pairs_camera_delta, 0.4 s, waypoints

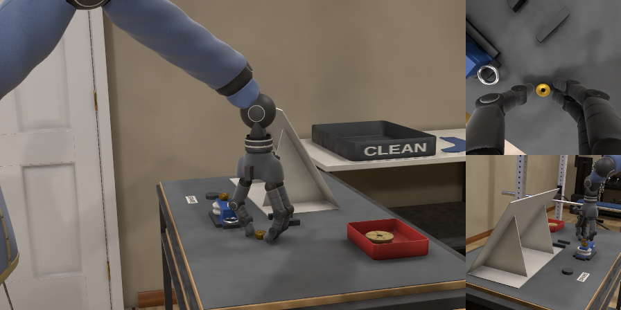R 62 165 1339, 3 98 20, 83 9 -55, 34, tips 0 -29 177, 15 28 178, -15 28 178. Camera 464, -3 -98 -20

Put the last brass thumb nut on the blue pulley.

position x=+0 y=+0 z=+0 rotation rx=+0.0 ry=+0.2 rz=+0.0 grip=-12 thumb thumb_x=+0 thumb_y=+5 thumb_z=+0 index index_x=+0 index_y=-6 index_z=+0 middle middle_x=+0 middle_y=-6 middle_z=+0
